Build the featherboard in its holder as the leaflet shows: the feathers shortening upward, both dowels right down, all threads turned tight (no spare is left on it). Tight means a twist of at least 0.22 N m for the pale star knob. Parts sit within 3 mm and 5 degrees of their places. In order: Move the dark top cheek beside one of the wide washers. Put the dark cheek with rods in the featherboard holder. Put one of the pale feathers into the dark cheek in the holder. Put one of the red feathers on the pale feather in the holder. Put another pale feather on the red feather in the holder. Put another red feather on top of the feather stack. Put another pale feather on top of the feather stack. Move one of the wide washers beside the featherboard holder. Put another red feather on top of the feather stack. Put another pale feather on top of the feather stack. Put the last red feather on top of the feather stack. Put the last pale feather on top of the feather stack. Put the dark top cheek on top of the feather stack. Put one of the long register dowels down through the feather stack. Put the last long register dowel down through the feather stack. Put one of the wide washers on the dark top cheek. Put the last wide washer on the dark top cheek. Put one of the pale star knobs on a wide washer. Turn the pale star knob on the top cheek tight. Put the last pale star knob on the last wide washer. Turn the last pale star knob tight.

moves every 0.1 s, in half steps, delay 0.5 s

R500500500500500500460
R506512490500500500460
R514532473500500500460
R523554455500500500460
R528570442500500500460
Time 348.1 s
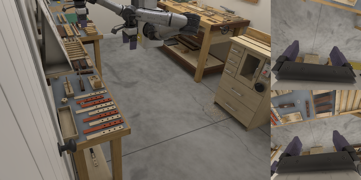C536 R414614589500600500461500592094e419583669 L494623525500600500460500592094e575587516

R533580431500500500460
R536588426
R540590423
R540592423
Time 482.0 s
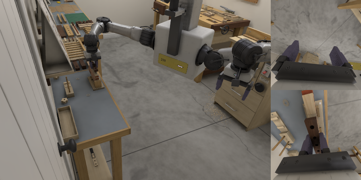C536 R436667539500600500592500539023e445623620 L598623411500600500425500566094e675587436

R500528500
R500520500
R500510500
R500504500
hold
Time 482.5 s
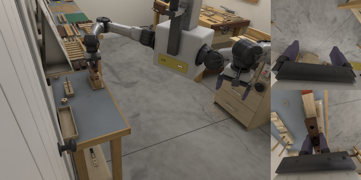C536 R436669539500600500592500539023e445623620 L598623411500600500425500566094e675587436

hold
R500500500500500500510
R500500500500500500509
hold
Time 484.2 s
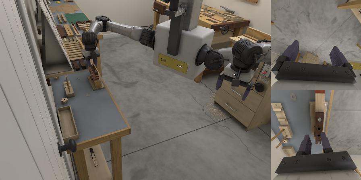C536 R433662537498600502580500560032e444620618 L598623411500600500425500566094e675587436

R445518455501416513500e488494470
R453514460499426513500e490498475
R462510466499438508500e493498480
R473506475498454506500
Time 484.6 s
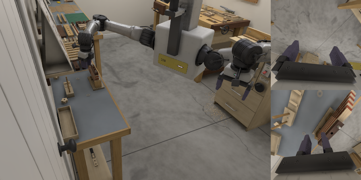C536 R426661531491600504541500591032e440616610 L598623411500600500425500566094e675587436

R481502482497468503500
R490500492497484503500
R497500497499494502500
hold
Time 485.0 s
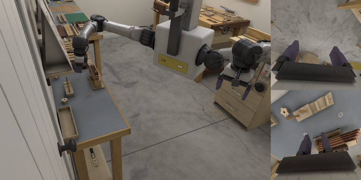C536 R414665521482598497480500598032e438615603 L598623411500600500425500566094e675587436

hold
hold
hold
hold
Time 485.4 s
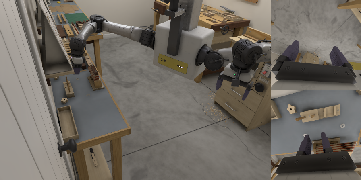C536 R411665518481598492461500592032e437615602 L598623411500600500425500566094e675587436

R472504489494500515490
R446508479487500527500
R434512472485500533500
R439512474487500529500
R452518479491500522500
R465520484495500513500
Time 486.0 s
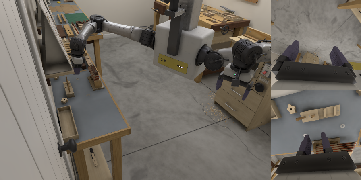C536 R411665518481598492461500592032e437615602 L598623411500600500425500566094e675587436

R482516491
hold
R500500500499500502500
R500500500
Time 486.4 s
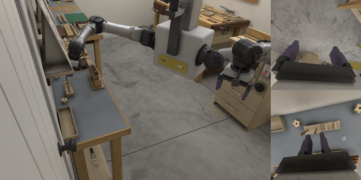C536 R399667513462591483461500592022e436617600 L598623411500600500425500566094e675587436

hold
R500500500500500500478
hold
hold
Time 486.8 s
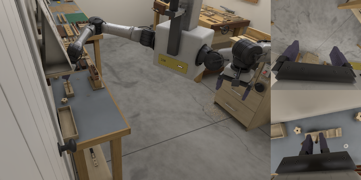C536 R395670511457589482461500592022e435618598 L598623411500600500425500566094e675587436

hold
hold
hold
R500496500
R500476500
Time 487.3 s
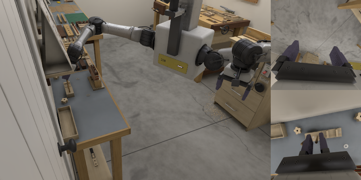C536 R395670511457588481461500592022e435618598 L598623411500600500425500566094e675587436

R502452501e504480506
R510446508
R524452516
R548452531
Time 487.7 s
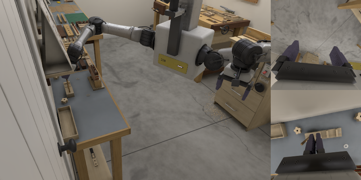C536 R395670511457588481461500592007e435618598 L598623411500600500425500566094e675587436

R569444544
R585432557
R593424564
R589422564
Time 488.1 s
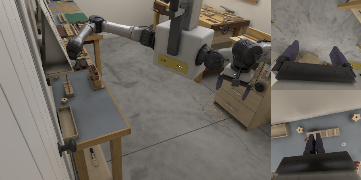C536 R395663512457588481460500592007e436615599 L598623411500600500425500566094e675587436

R577430562
R562448556
R550468554
R541494548
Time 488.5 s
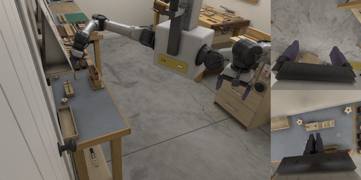C536 R408651520456588481461500592007e440616609 L598623411500600500425500566094e675587436

R538516540
R527530525
R513532511
R503522503
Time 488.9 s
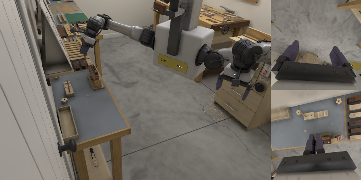C536 R424637533456588481460500592007e446618620 L598623411500600500425500566094e675587436

hold
R500502500
hold
hold
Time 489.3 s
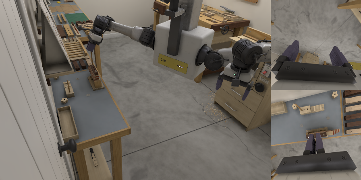C536 R432639541456588481461500592007e450624627 L598623411500600500425500566094e675587436

hold
hold
R500504500
R499508502
R499510502
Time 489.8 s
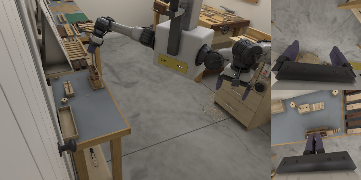C536 R432642541457588481461500592007e450625628 L598623411500600500425500566094e675587436

R500508500
hold
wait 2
R500514500
R500530500
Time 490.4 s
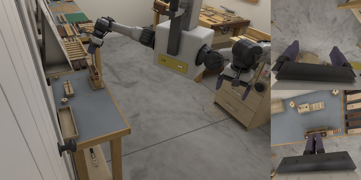C536 R432643541457588481461500592007e451625628 L598623411500600500425500566094e675587436

R500542500
R500542500
R500542500
R500544500
R500544500
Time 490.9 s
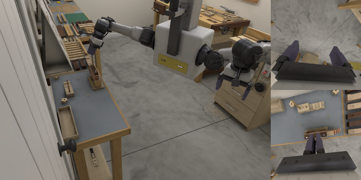C536 R432645541457588482461500592007e451625629 L598623411500600500425500566094e675587436

R502542501
R502540501
R500534500
R500522500
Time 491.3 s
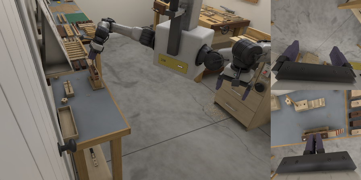C536 R432654541457588481461500592007e452627630 L598623411500600500425500566094e675587436

hold
hold
hold
R500502500
